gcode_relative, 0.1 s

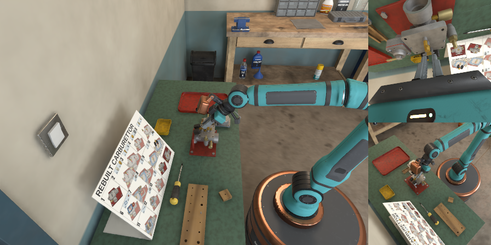R 604 78 132, 60 17 -78, -28 96 0, 13. Camera 338 846 871, 33 -67 -66, -91 -41 -4

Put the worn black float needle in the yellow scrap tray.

G91 G1 X0.1 Y0.5 Z-2.4
